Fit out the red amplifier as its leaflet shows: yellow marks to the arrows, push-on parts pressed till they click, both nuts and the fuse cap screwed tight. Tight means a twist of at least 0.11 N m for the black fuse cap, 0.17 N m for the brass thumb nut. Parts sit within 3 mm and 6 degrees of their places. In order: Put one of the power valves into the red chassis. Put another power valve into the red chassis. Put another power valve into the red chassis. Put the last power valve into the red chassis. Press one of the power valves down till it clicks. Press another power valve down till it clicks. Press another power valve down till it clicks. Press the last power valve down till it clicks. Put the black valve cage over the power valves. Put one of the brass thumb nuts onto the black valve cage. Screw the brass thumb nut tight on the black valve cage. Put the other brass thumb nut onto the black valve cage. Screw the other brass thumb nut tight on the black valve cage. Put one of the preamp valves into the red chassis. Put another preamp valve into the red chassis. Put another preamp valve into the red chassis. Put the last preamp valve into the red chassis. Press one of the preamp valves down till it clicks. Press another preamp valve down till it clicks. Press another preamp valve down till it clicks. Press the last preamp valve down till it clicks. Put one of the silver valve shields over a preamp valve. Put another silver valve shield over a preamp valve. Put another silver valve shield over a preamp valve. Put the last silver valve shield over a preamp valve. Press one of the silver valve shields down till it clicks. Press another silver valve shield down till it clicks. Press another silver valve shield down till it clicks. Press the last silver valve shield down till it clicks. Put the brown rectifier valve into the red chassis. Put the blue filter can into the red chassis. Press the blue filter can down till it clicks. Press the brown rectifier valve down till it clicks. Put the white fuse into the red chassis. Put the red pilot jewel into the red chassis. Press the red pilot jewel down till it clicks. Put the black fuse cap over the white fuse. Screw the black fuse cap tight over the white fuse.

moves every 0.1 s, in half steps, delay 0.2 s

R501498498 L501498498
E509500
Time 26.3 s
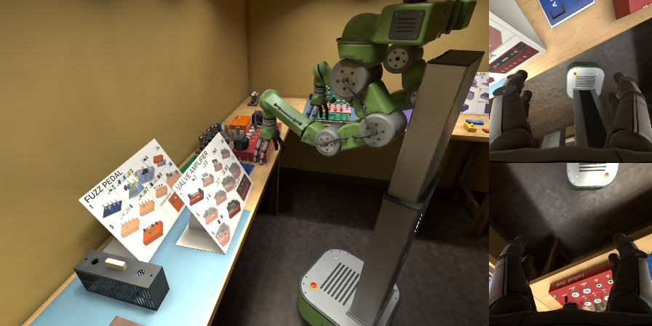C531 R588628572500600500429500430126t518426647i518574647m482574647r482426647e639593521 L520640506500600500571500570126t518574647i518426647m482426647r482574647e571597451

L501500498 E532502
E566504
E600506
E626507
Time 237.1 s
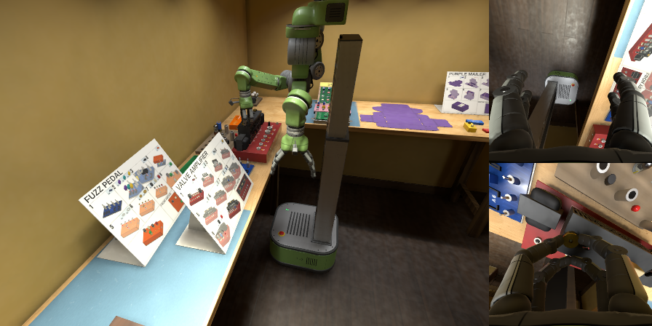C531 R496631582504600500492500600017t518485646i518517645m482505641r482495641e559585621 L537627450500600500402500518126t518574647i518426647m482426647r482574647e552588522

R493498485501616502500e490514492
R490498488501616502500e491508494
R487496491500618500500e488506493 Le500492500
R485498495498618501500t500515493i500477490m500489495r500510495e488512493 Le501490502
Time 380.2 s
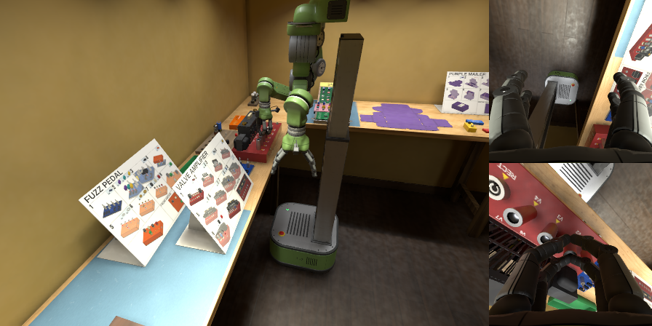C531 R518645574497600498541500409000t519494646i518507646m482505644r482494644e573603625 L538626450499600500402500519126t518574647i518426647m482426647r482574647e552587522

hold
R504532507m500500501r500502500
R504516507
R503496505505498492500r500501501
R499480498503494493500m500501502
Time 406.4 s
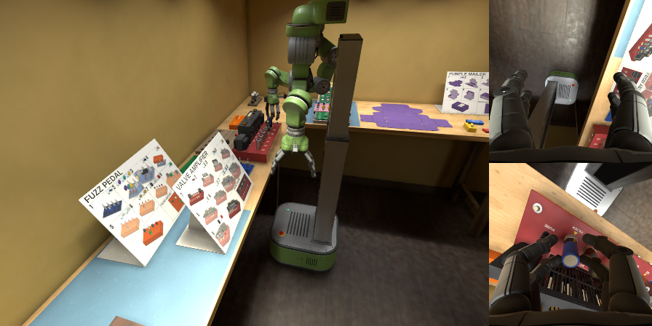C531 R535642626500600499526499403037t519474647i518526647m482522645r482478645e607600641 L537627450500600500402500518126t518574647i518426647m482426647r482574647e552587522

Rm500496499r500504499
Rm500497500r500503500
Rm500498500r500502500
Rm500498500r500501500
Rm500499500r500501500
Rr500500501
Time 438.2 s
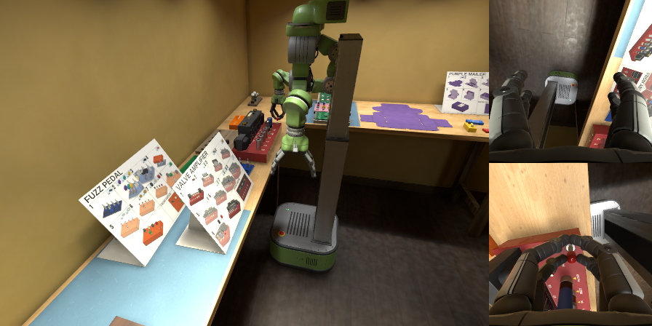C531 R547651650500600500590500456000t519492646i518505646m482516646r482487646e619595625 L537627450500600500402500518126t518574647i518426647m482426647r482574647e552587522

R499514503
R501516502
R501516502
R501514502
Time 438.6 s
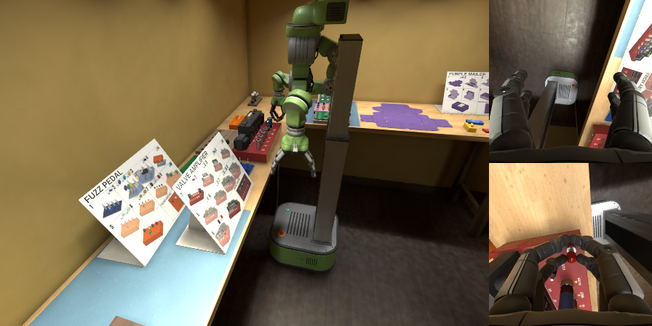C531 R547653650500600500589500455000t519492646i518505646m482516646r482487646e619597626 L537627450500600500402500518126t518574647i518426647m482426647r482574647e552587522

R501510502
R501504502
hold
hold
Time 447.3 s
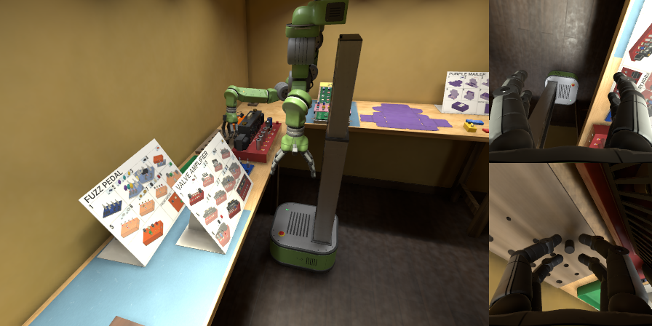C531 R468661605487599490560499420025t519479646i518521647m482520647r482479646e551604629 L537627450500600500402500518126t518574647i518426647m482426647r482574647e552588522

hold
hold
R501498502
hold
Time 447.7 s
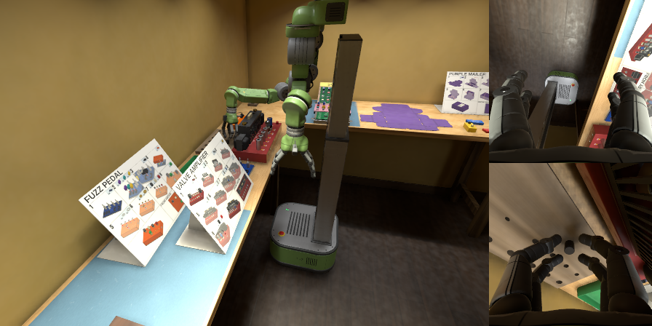C531 R468662605487599489560499420025t519479646i518521647m482520647r482479646e551604629 L537627450500600500402500518126t518574647i518426647m482426647r482574647e552588522

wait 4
R503498501
R506498501
hold
R503498501
hold
R501500502
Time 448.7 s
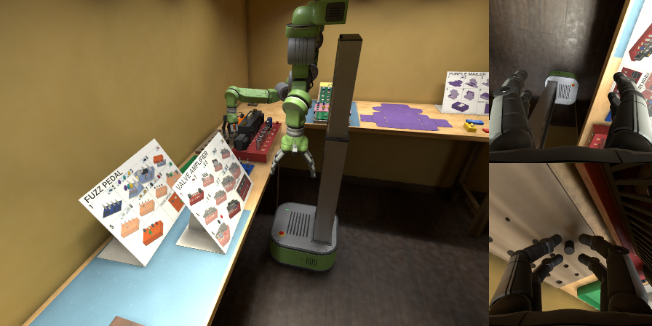C531 R468662605487599489560499420025t519479646i518521647m482520647r482479646e552604629 L537627450500600500402500518126t518574647i518426647m482426647r482574647e552588522

R502510503
R502520506501502502500
R503524505
R504524502
R503514501
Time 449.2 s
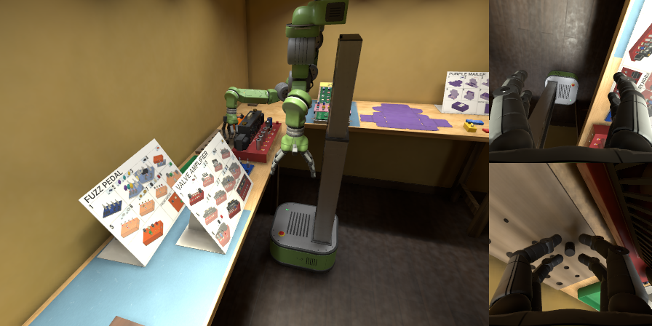C531 R468663605487599490560499420025t519479646i518521647m482520647r482479646e552605629 L537627450500600500402500518126t518574647i518426647m482426647r482574647e552588522

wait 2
Rt500502500i500497500m500497500r500502500
Rt500504500i500495500m500495500r500505500
Ri500495500m500495500
Rt500504500i500495500m500494500r500505500
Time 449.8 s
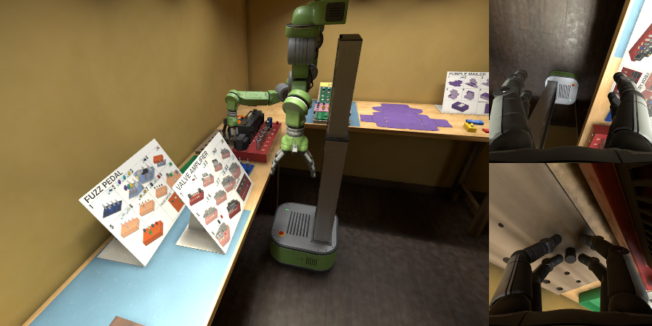C531 R468667606486599490559500419025t519480646i518520647m482520647r482480646e552605629 L537627450500600500402500518126t518574647i518426647m482426647r482574647e552588522

Rt500504501i500495500m500499500r500500499
Rt500504501i500495500r500500499
R501500502t500504500i500495500m500500499
Rt500506500i500495500r500500501
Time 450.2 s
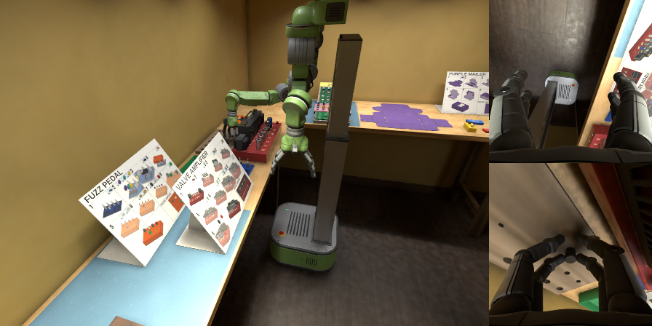C531 R468667606486599490559500419014t519485646i518514647m482516647r482483647e552605629 L537627450500600500402500518126t518574647i518426647m482426647r482574647e552588522

Rt500506500i500495500r500499501
Rt500505500i500494500
Rt500501499i500498499m500499499r500502499
Rt500503498i500495497m500494498r500508497
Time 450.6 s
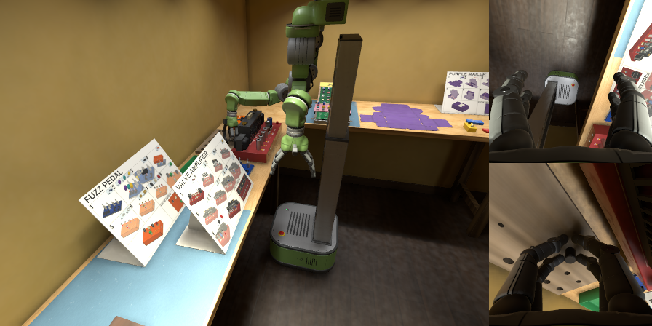C531 R468667606486599490559500419002t519491647i518509647m482517647r482481647e552605629 L537627450500600500402500518126t518574647i518426647m482426647r482574647e552588522

Rt500505497i500493496m500491497r500510497
Rr500509497
R503496501t500502499i500497499m500495499r500505499
R504482502500496500500
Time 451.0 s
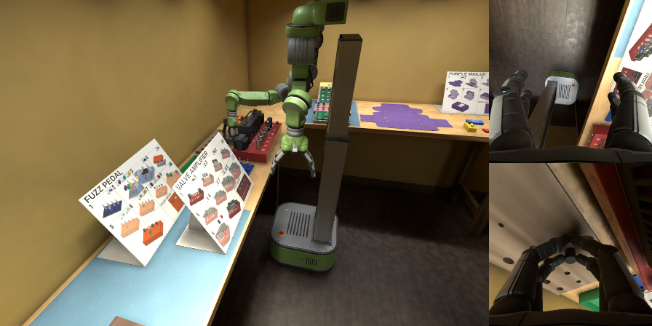C531 R468667606486599490559500419000t519493646i518506646m482516646r482483646e552605629 L537627450500600500402500518126t518574647i518426647m482426647r482574647e552588522

R504464507501494497500
R509438511501494494500
R514414515503494493500
R520394520505500492500
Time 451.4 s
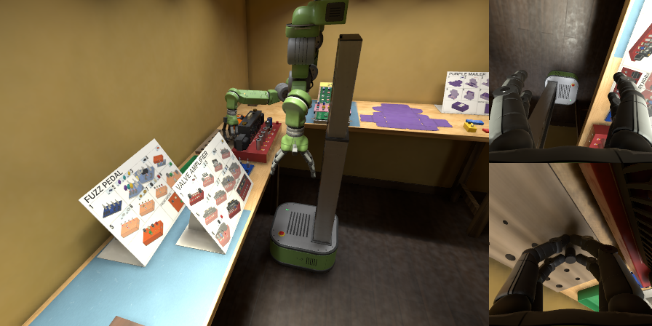C531 R468664606487599490561500421000t519493646i518506646m482516647r482483647e552605629 L537627450500600500402500518126t518574647i518426647m482426647r482574647e552588522

R525384524506506491500
R528378525508510490500
R529380527508510490500
R528386525506510491500
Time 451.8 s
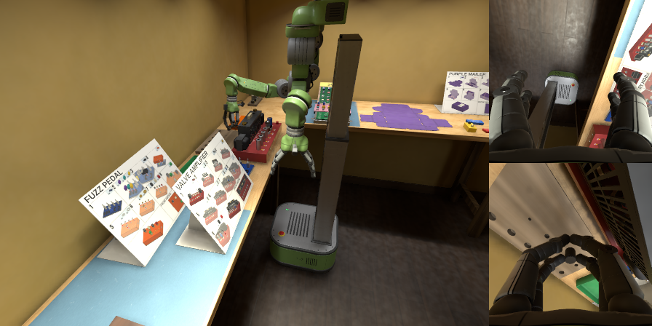C531 R471646609491599492562499421000t519493646i518506646m482516647r482483647e551598630 L537627450500600500402500518126t518574647i518426647m482426647r482574647e552588522

R527398523505510490500
R523424521506510491500
R520452516506508494500
R513478509e506464501 Le500502500
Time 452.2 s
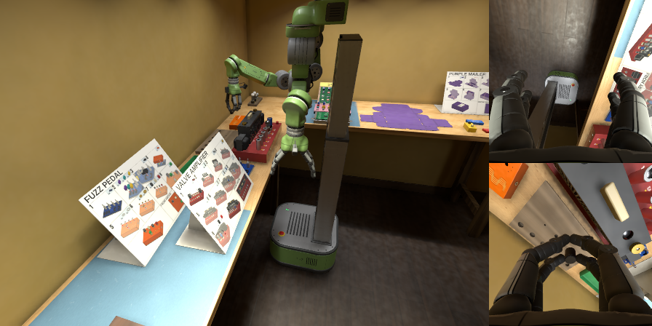C531 R477620615497600498555500417000t519493646i518506646m482516647r482483647e550585630 L537627450500600500402500518126t518574647i518426647m482426647r482574647e552588522

R505492504
hold
hold
hold
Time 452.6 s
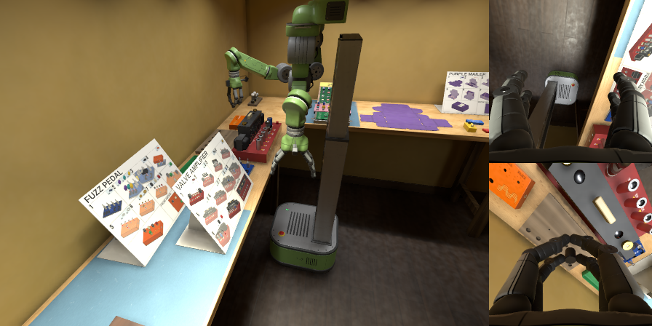C531 R480613617499600500552500415000t519493646i518506646m482516647r482483647e551577631 L537627450500600500402500519126t518574647i518426647m482426647r482574647e552588522

B495498500
B483494500
B468488499
B456483499
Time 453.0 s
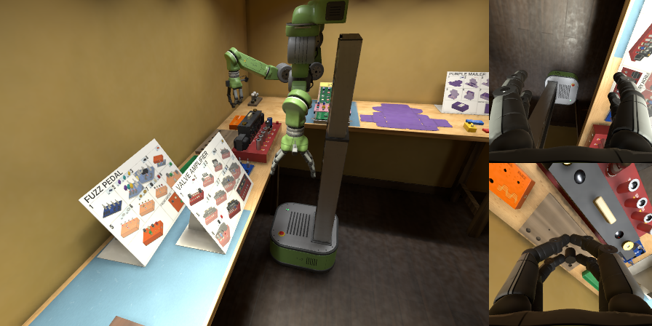C531 R480614617500600500552500415000t519493646i518506646m482516647r482483647e552577631 L537627450500600500402500519126t518574647i518426647m482426647r482574647e553588522

B450481500
R517492504 B451482500
B459485500
B472489499
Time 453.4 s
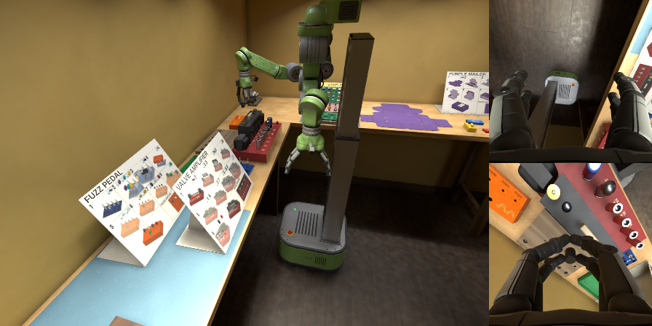C531 R498614618500600500552500415000t519493646i518506646m482516647r482483647e571577632 L555627451500600500402500519126t518574647i518426647m482426647r482574647e570588523

B488495500
hold
hold
hold
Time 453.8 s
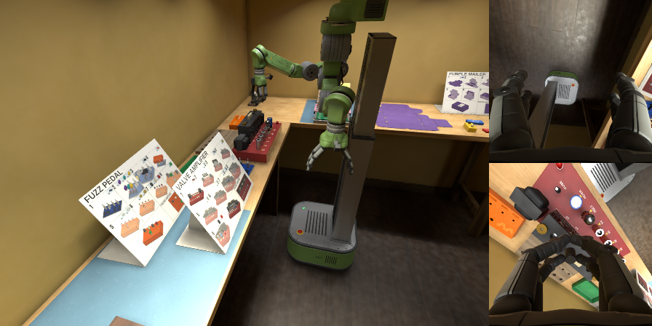C531 R514612619498600500552501415000t519493646i518506646m482516647r482483647e583577632 L571626452499600500402499519126t518574647i518426647m482426647r482574647e584588524

R510496501500500500500
hold
R516494502
hold
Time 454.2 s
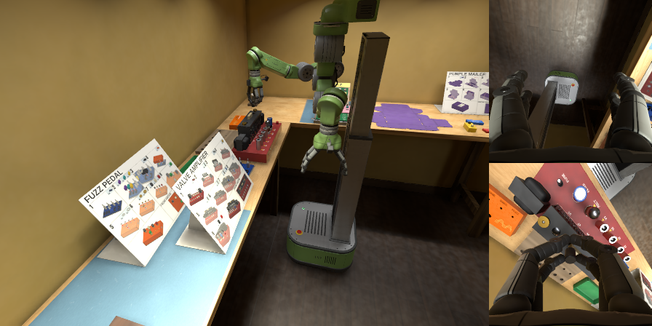C531 R509614619500600500552500415000t519493646i518506646m482516647r482483647e582577632 L566627452500600500402500519126t518574647i518426647m482426647r482574647e583588524

hold
hold
hold
hold
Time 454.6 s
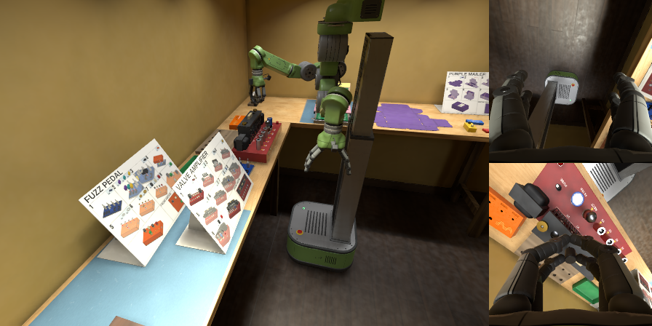C531 R512613619500600500552500415000t519493646i518506646m482516647r482483647e583577632 L569627452500600500402500519126t518574647i518426647m482426647r482574647e584588524

hold
R521502515499504503500
R533512529497508507500
R548536545497512509500
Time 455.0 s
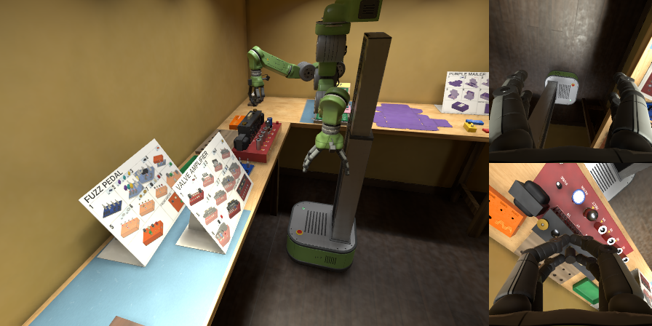C531 R511614619500600500552500415000t519493646i518506646m482516647r482483647e583577632 L568627452500600500402500519126t518574647i518426647m482426647r482574647e583588524

R560562556495516510500
R570580564493518512500
R574588567493516512500
R564586559495510510500
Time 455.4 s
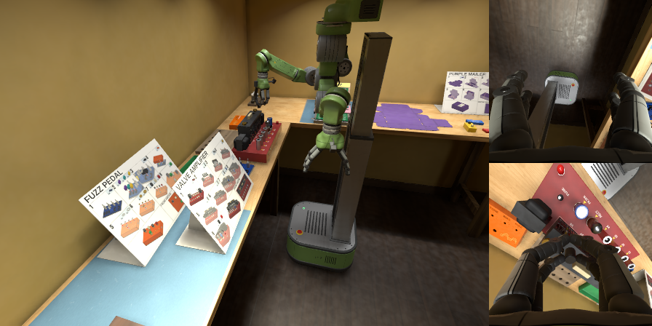C531 R520621627494600498545501411000t519493646i518506646m482516647r482483647e595587636 L568627452500600500402500519126t518574647i518426647m482426647r482574647e583588524

R552580547497506509500
R535562532497504507500
R519544519
R507526507501500502500
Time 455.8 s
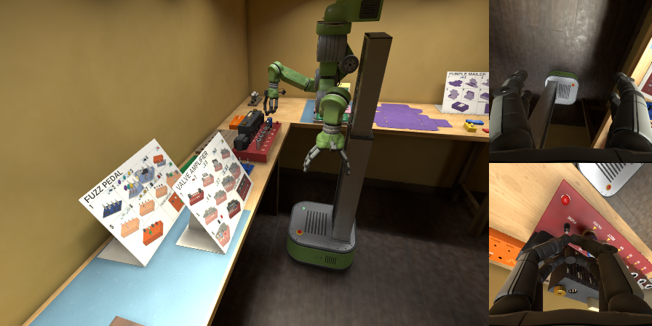C531 R533639640486599494537500407000t519493646i518506646m482516647r482483647e615602639 L568627452500600500402500519126t518574647i518426647m482426647r482574647e583588524

R502512503
hold
hold
hold
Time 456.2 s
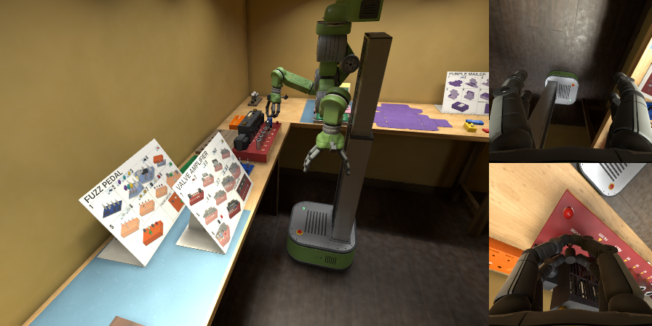C531 R535646642484598494537500407000t519493646i518506646m482516647r482483647e619605639 L568627452500600500402500519126t518574647i518426647m482426647r482574647e583588524

hold
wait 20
R503502501497500499500
R504506502496500500500
R502510503
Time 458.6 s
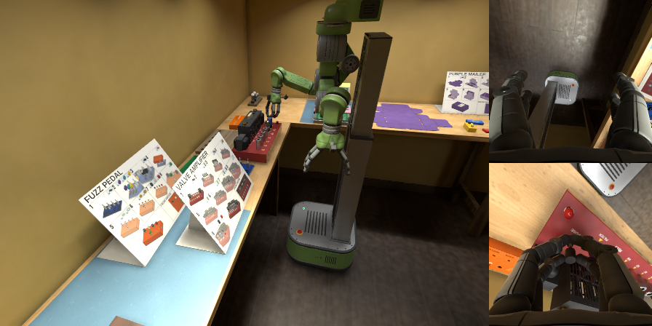C531 R535646642484599494536500407000t519493646i518506646m482516647r482483647e619605639 L568627452500600500402500519126t518574647i518426647m482426647r482574647e583588524

R501514502
R501516502
R501516502
R503518501
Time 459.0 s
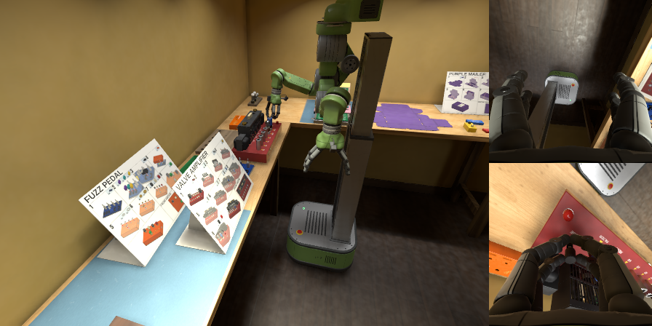C531 R535648642484598492536499407000t519493646i518506646m482516647r482483647e620605638 L568627452500600500402500519126t518574647i518426647m482426647r482574647e583588524

R501516502
R501510502
hold
hold
